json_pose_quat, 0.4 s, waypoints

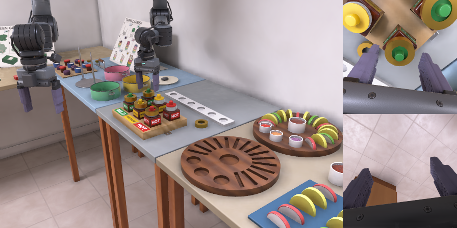R 546 -275 195, 5 0 -100, 50 87 3, 94. L 251 112 109, 0 0 -100, -69 -73 0, 66. Base. Camera 1512 -165 573, -87 26 -42, 30 95 -3
{"right": {"position": [0.546, -0.275, 0.195], "rotation": [0.025, 0.257, 0.966, 0.006], "gripper": 0.094}, "left": {"position": [0.251, 0.112, 0.109], "rotation": [0.002, 0.929, -0.370, -0.001], "gripper": 0.066}, "base": [0.000, 0.000, 0.000]}

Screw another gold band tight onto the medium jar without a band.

{"left": {"position": [0.256, 0.147, 0.123], "rotation": [0.000, 1.000, 0.019, -0.003]}}
